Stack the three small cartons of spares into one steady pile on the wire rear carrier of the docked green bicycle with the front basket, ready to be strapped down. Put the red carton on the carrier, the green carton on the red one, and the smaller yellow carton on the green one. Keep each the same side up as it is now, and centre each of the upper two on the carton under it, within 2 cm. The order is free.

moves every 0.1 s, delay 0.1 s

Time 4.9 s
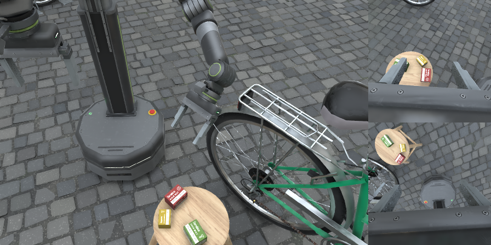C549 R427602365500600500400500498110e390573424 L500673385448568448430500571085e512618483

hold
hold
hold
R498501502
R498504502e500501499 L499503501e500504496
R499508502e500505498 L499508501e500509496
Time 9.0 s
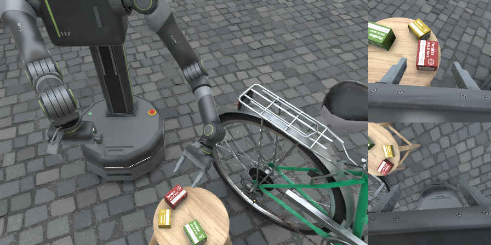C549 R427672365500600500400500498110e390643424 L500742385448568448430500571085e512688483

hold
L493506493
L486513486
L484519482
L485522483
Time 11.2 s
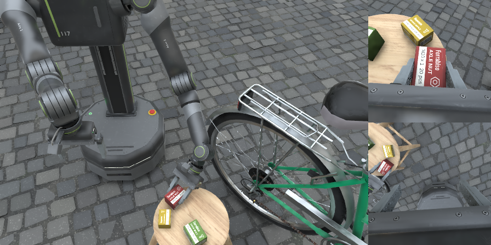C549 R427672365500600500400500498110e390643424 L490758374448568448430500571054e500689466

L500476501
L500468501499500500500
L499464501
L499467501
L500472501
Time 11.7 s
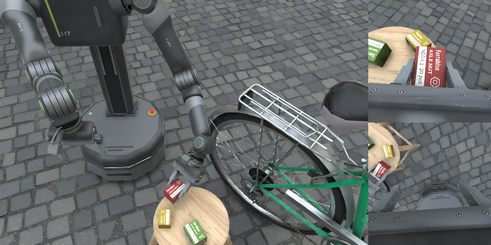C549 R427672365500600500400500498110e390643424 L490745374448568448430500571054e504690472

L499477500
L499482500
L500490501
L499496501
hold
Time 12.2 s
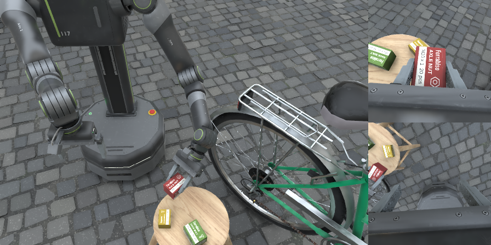C549 R427672365500600500400500498110e390643424 L491736374448568448430500571054e507689475

hold
hold
R498497502 L500495501
R498492502e500490499 L500490501e500492497
R499485502e500483499 L499485501e499485497
R499480502e500478499 L499480501e499480497
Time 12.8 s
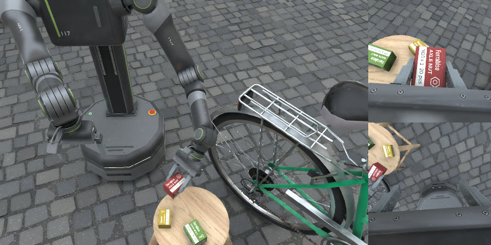C549 R427671365500600500400500498110e390642424 L491734374448568448430500571054e507687475

R499477502e500476498 L499476501e500479498
R499475501e500474497 L500473501e501479498
R499477501e500476498 L500476501e501479498
R498479502e500477499 L499478501e499480497
R498480502e500477499 L499478501e499479497
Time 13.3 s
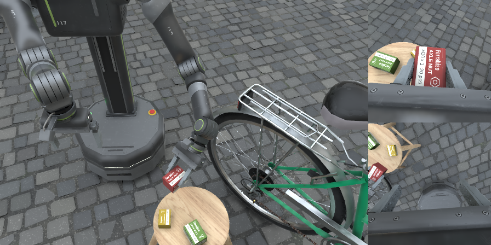C549 R427659365500600500400500498110e390630423 L491722374448568448430500571054e508677475

R499479501e500476499 L499478501e499479497
R499478501e500476498 L499478501e500479497
R499480502e500478499 L499479501e499480497
R498480502e500478499 L499478501e500479497
R498480502e500478499 L499479501e499479497
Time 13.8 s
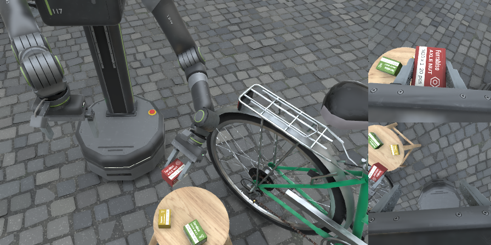C549 R427647365500600500400500498110e390619423 L490711374448568448430500571054e508665475

R498479502e500477499 L500478501e499479497
R499479502e500476499 L499478501e499479497
R499478501e500475498 L499477501e500479497
R499479501e500476498 L499478501e499479497
R498480502e500477499 L500479501e499479497
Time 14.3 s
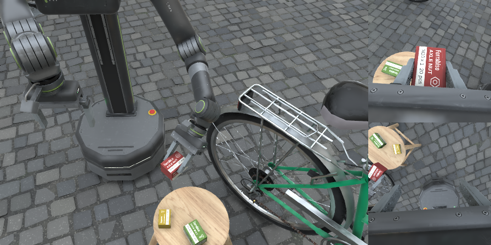C549 R427636365500600500400500498110e390608423 L490700374448568448430500571054e508654475

R498479502e500477499 L499478501e499479496
R499479502e500476499 L499477501e499479497
R499480502e500477499 L499479501e499479496
R499484502e500479500 L499483501e498480496
R498489502e500483500 L499488501e497484495
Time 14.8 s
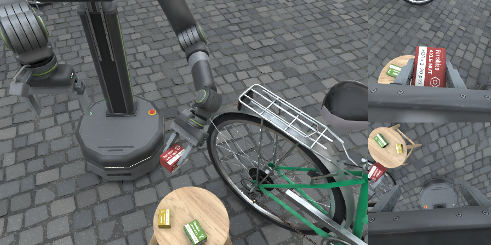C549 R427625365500600500400500498110e390597424 L491689374448568448430500571054e508643475

R498494502
L499497501
R499499501
hold
hold
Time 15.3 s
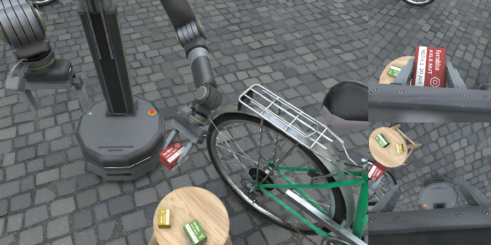C549 R427623365500600500400500498110e390594424 L491686374448568448430500571054e507639475

L505491507500499500500
L513484513500497500500
L522481519500493500500
L527481523500489500500
L529482523500486500500
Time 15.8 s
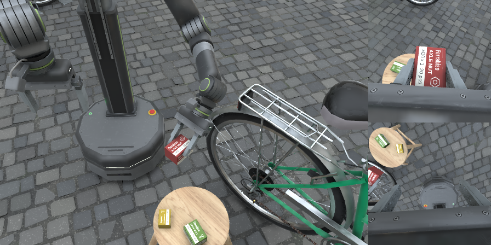C549 R427623365500600500400500498110e390594424 L496681379451568446426500567054e513637481

L528484522501483499500
L527485521501482499500
L528486522501482500500
L528486522501482500500
L528487523500483500500
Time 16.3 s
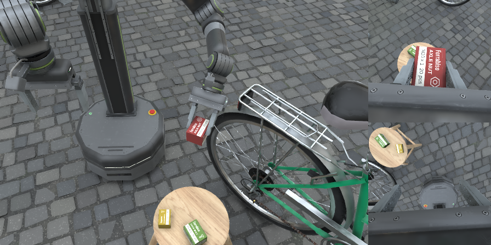C549 R427623365500600500400500498110e390594424 L513673390471569434409500541054e525631500

L528487523500483500500
L528487522501483500500
L527488521501483500500
L527489521501483500500
L526490521501483500500
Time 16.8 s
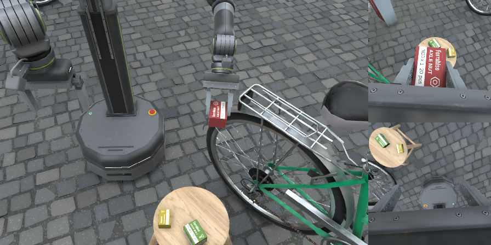C549 R427623365500600500400500498110e390593424 L529667402494571429400500509054e535618514

L526490522501484500500
L527490522500484500500
L528491522500483500500
L529492523501483501500
L530492523501482501500
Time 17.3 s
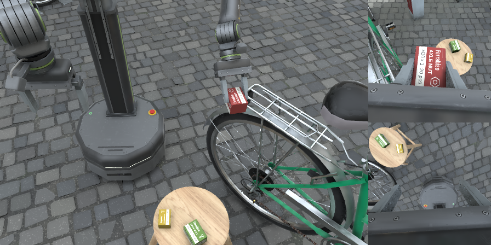C549 R427623365500600500400500498110e390593424 L545663413516572432403500477054e542604522

L531493523501482500500
L532494523501482500500
L532496522501482500500
L532498521500482501500
L533501519500484501500
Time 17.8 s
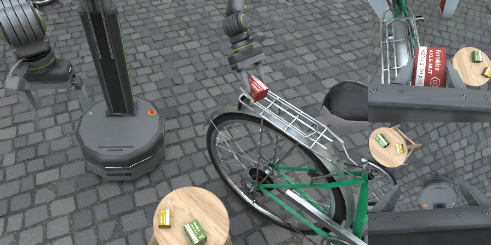C549 R427623365500600500400500498110e390593424 L563660425536573443416500446054e547590524

L532505516501486500500
L527509511501490500500
L521512505500494500500
L514511500500497500500
L507509498
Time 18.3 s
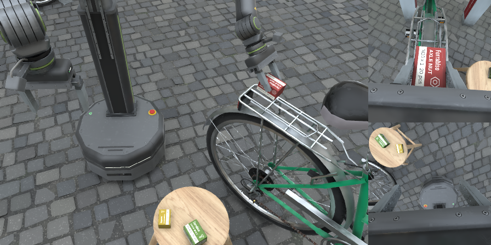C549 R427623365500600500400500498110e390593424 L580665431547574453430500429054e547592523

L502504499
hold
hold
hold
hold
L506501494500499499500
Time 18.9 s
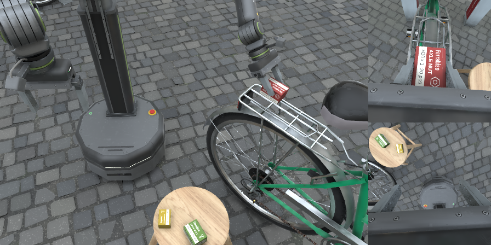C549 R427623365500600500400500498110e390593424 L582668430548575453430500428054e545597522

L514505486
L515512483
L513517485499500499500
L509518489
L505517494
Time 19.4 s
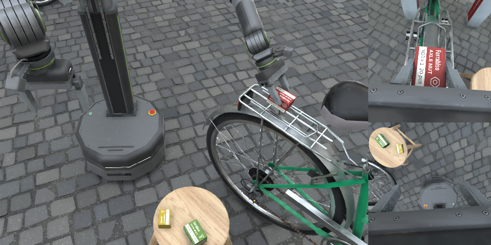C549 R427623365500600500400500498110e390593424 L589674423549574454431500428054e542607515

L502514498
L499509500
L498504500
hold
hold
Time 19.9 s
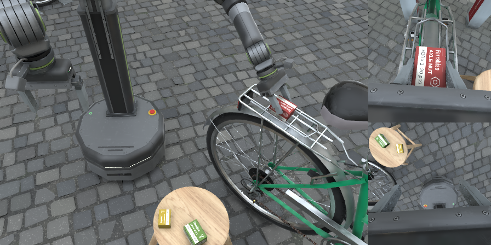C549 R427622365500600500400500498110e390594424 L590681421549574453431500428054e538615511

hold
L499500501500500500531
hold
hold
hold
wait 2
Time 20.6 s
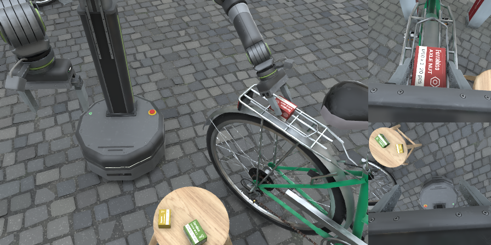C549 R427623365500600500400500498110e390593424 L590682421549574453431500428073e538615511

hold
hold
L497492504
L493483507
L487474508
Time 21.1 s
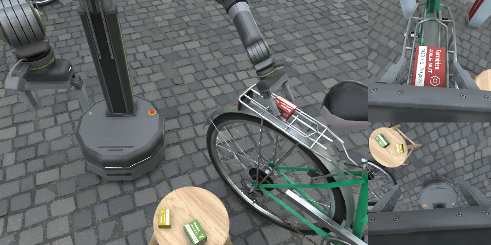C549 R427623365500600500400500498110e390593424 L590680422549574453431500428085e538614511

L480467507
L472466499
L463469489500501500500
L459477479499502500500
L459485471499503499500
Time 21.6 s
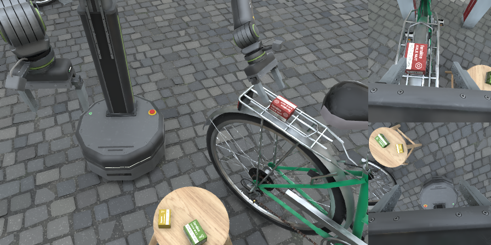C549 R427622365500600500400500498110e390593424 L575664420549573453430500428085e544602517

L459492467499504498500
L460497464498505498500
L461500463498505499500
L462502463498504499500
L463504462498504498500
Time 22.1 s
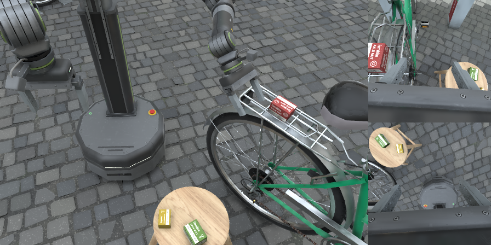C549 R427622365500600500400500498110e390593424 L553662401547571447425500434085e534621505

L463506461498505498500
L464507461498505498500
L465508462498505499500
L465509461498505499500
L465509461498505499500
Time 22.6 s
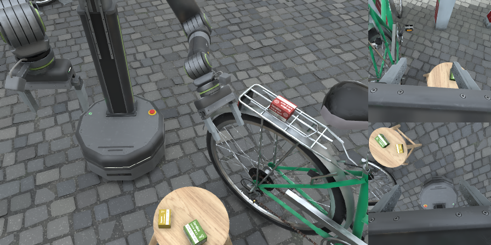C549 R427623365500600500400500498110e390593424 L533666379543568441419500441085e513639486

L465509462497504498500
L466510462497504498500
L468510464498504499500
L471509467499504499500
L475509472499503499500
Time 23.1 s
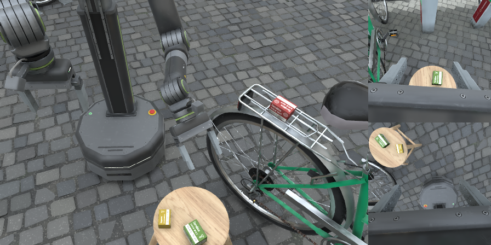C549 R427623365500600500400500498110e390593424 L515672358540564435415500448085e493643469

L479507478499502500500
L484506484
L489505489
L493503494
L497500498
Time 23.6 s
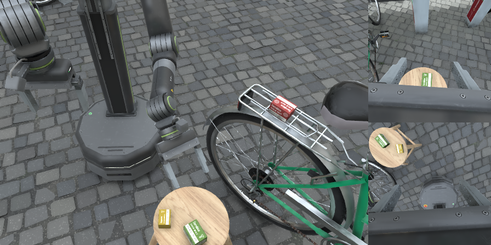C549 R427622365500600500400500498110e390593424 L506677347539564433413500450085e483641458

hold
hold
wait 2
R498500502 L499500501
R498503502e499501498 L499503501e500502497
R499507502e500505498 L499507501e500507497
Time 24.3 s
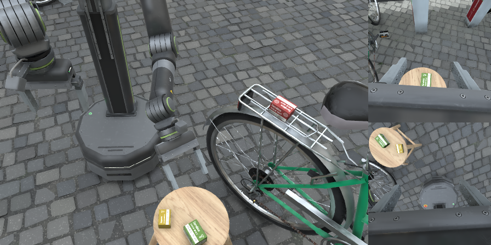C549 R427623365500600500400500498110e390594424 L505677347539564433413500450085e483641457

R499512501e500509498 L499511501e500511497
R499515501e499513498 L499514501e500515497
R498519502e499517498 L499518501e500518497
R498522502e499519499 L499522501e499519497
R499524502e500519499 L499524501e499519497
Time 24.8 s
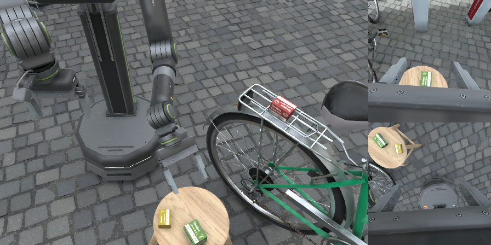C549 R427631365500600500400500498110e390601424 L505685347539564433413500450085e483649457

R499523502e500519499 L499522501e499519497
R499522502e499518499 L499521501e499519497
R499519501e499517498 L499518501e500519497
R498520502e499518498 L499519501e500520497
R498521502e499519498 L500520501e500520497
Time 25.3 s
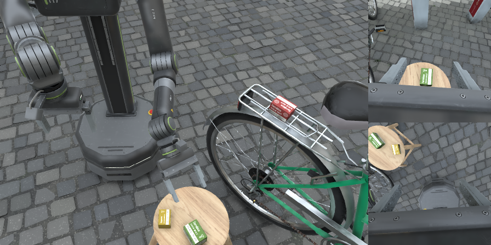C549 R427644365500600500400500498110e390614424 L505698347539564433413500450085e483660457

R499521501e499518498 L500520501e500520497
R499521501e500518498 L499520501e500520497
R499521502e499519499 L499521501e499520497
R498519502e499518498 L499519501e500519497
R499519502e499517498 L499519501e500519497
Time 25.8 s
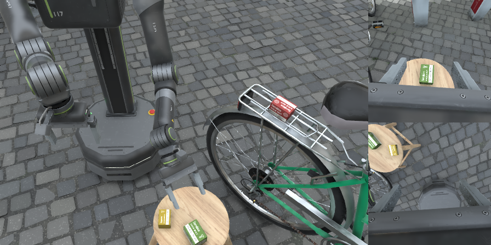C549 R427656365500600500400500498110e390626424 L505710347539564433413500450085e483672457

R499519501e499517498 L499518501e500519498
R499520501e499518498 L499519501e500519498
R498520501e499518499 L499520501e500519498
R498520502e499518499 L499520501e500519498
R499520502e500518499 L500519501e500519497
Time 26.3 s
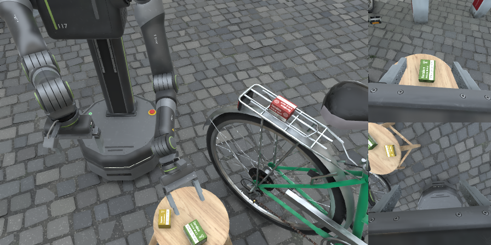C549 R427667365500600500400500498110e390637424 L505722347539564433413500450085e483684457

R499520502e500518499 L500519501e500519497
R499519501e499517498 L500518501e500519498
R499519501e499517498 L499518501e500519498
R499519501e499518498 L499519501e500519498
R499519502e499518499 L499519501e499519498
